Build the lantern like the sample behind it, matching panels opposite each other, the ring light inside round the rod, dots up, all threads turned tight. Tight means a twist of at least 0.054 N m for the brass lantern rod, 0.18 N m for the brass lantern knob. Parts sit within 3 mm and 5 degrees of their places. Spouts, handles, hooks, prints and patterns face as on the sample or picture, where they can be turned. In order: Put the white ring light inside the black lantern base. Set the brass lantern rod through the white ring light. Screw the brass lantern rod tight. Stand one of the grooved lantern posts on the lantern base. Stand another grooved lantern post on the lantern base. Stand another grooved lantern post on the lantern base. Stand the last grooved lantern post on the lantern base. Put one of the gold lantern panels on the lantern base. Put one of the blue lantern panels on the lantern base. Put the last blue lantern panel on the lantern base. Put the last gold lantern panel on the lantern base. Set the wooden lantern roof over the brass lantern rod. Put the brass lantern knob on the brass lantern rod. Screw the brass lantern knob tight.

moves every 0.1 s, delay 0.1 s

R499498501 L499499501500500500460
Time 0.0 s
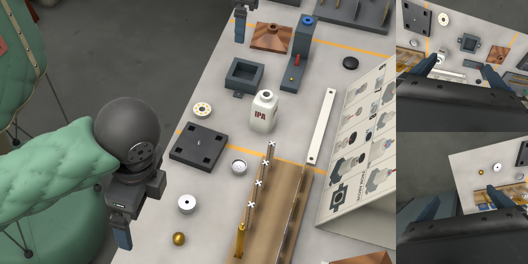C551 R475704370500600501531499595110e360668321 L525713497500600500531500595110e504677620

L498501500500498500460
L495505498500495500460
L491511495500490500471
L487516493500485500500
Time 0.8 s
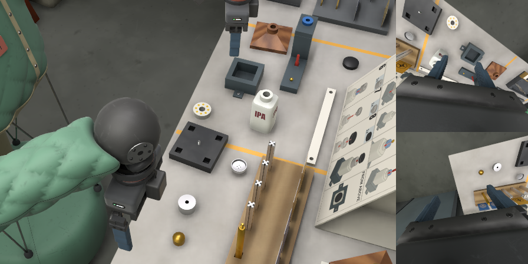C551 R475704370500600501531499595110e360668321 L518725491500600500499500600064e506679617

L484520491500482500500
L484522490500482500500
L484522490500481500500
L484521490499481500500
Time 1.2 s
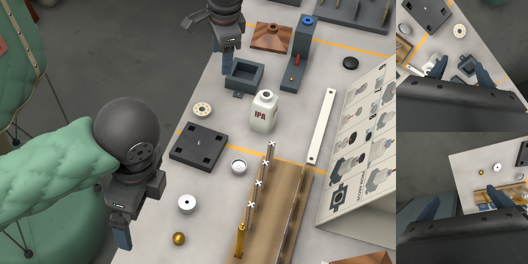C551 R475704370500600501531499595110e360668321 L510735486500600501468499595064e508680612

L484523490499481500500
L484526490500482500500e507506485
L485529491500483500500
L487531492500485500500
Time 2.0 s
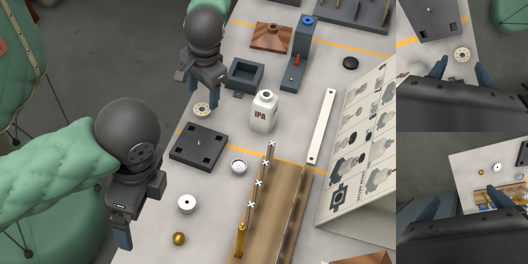C551 R475704370500600501531499595110e360668321 L502757480500600500435500576064e512687605

hold
hold
hold
hold
hold
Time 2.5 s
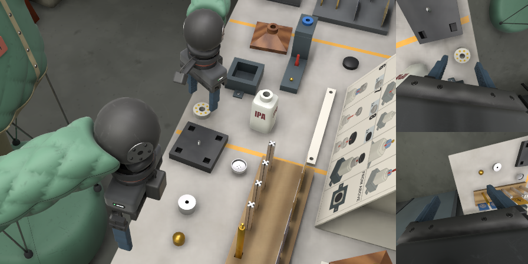C551 R475704370500600501531499595110e360668321 L501757480500600500435500576064e512687605

hold
L499498502
L499497502
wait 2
L499500501
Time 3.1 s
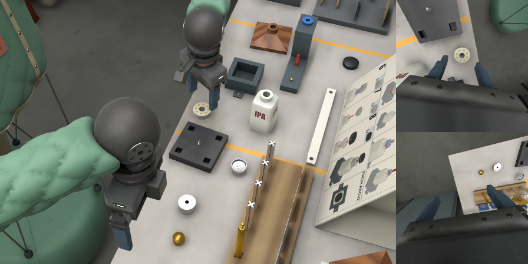C551 R475704370500600501531499595110e360668321 L501757480500600500435500576064e512687605

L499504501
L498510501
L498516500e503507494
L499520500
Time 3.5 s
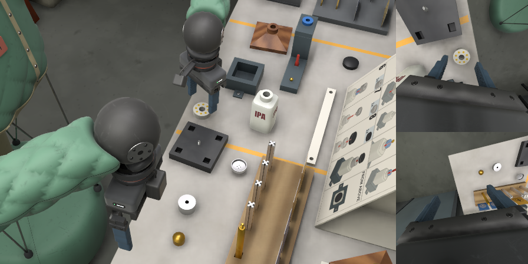C551 R475704370500600501531499595110e360668321 L501762480500600500435500576064e513689604

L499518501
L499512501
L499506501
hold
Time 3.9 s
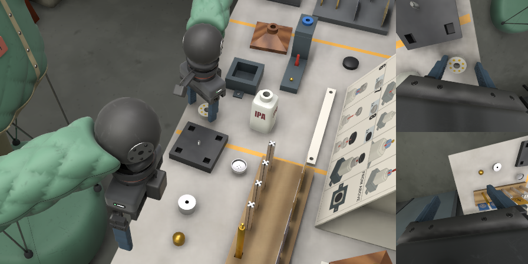C551 R475704370500600501531499595110e360668321 L501768480500600500435500576064e513692604

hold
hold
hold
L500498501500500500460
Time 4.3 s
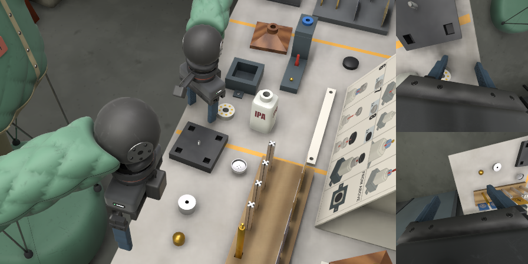C551 R475704370500600501531499595110e360668321 L501768480500600500435500576064e513692604

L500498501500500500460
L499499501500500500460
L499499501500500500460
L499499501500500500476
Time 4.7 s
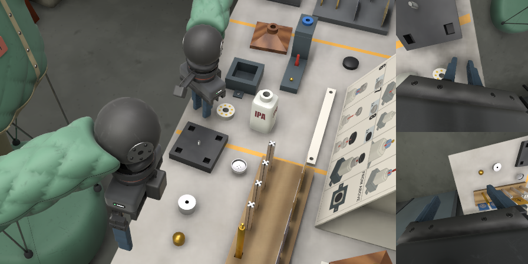C551 R475704370500600501531499595110e360668321 L501768480500600500435500576024e513692604

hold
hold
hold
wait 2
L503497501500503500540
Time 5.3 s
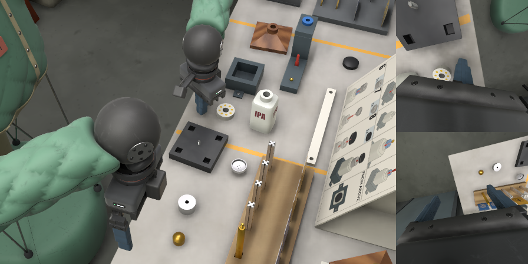C551 R475704370500600501531499595110e360668321 L501768480500600500435500576000e514692603

L507494501500508500540
L511491500499513500540
L515490500499516500540
L517490500500517499528
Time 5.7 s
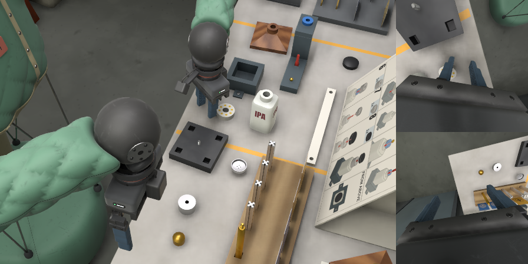C551 R475704370500600501531499595110e360668321 L506765479500600500450500587055e513692604

L516490500500518499500
L516491500500518500500e501499496
L515494500500517500500e501499497
L511502500500513500500
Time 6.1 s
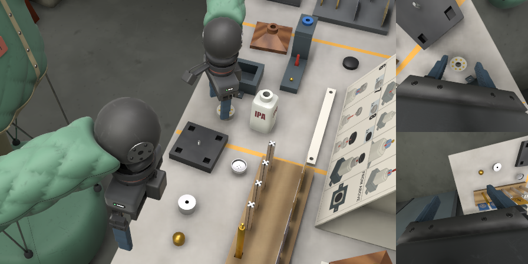C551 R475704370500600501531499595110e360668321 L513762479500600500475500597064e513691604

L507510500500509500500
L504513501
L501511501
L499506501
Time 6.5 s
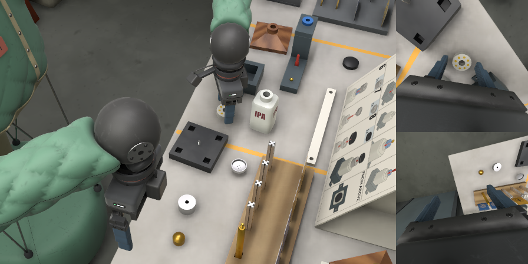C551 R475704370500600501531499595110e360668321 L515766479500600500482500598064e514693604

hold
L499499501
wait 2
L500499501500500500460
L500499501500500500460
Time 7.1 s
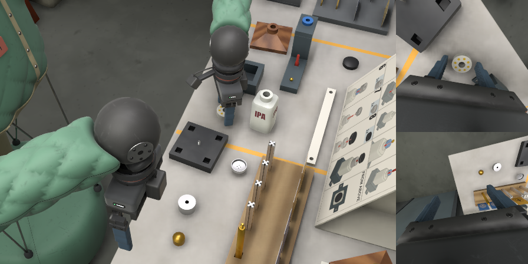C551 R475704370500600501531499595110e360668321 L515768479500600500482500598064e514694604

L499499501500500500460
L499498501500500500460
L499498501500500500490
L499499501500500500490
L499499501499500500490
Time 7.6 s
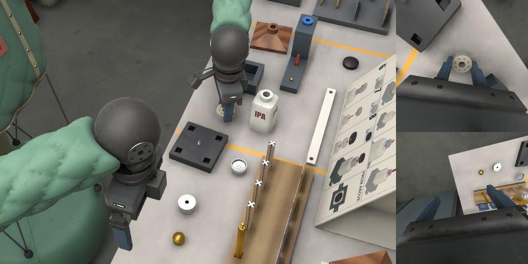C551 R475704370500600501531499595110e360668321 L515768479500600500482500598042e514694604

hold
hold
hold
hold
L500494501
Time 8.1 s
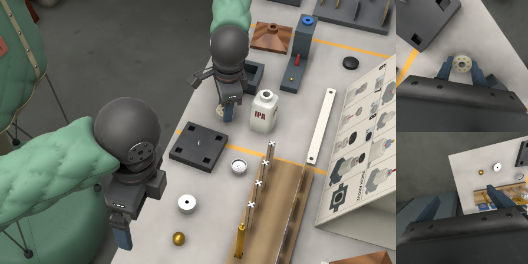C551 R475704370500600501531499595110e360668321 L515768479500600499482500598042e514694604

L499487500500501500500
L496478495500504499500
L492473489500507499500
L487475481500511500500e505488476
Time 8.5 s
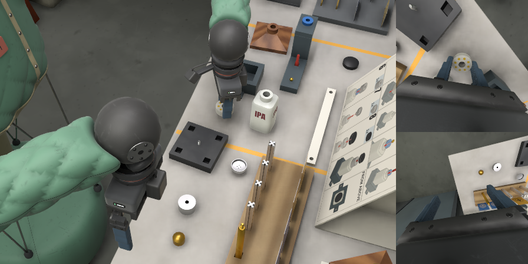C551 R475704370500600501531499595110e360668321 L514761477500600499486501599042e514692603

L484481474500514500500
L482488471500516500500
L482493470500517500500
L483495471500517500500
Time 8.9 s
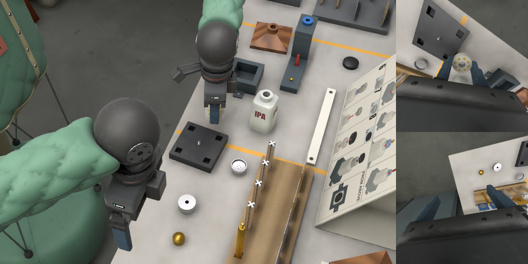C551 R475704370500600501531499595110e360668321 L506754463500600500511500599042e516687589

L482497472500516500500
L484502477500513500500e504502470
L488506483499510500500
L494507491499506500500
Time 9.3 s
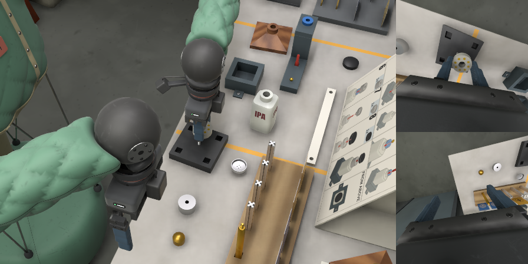C551 R475704370500600501531499595110e360668321 L500755453500600500531500595042e518687577

L498508498
L499505501
hold
hold
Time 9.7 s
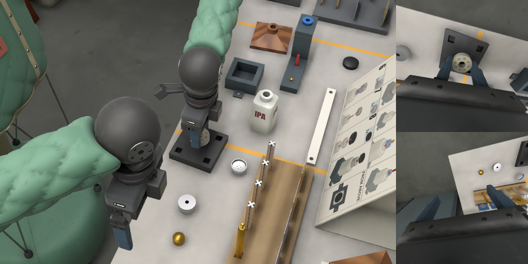C551 R475704370500600501531499595110e360668321 L499758452500600500533500594042e518689576

hold
hold
hold
L499502501
L498504501
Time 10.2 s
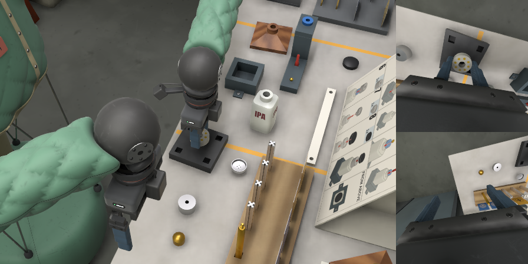C551 R475704370500600501531499595110e360668321 L499758452500600500533500594042e518689576

L499506501
L499507501
L499508501
L499506501
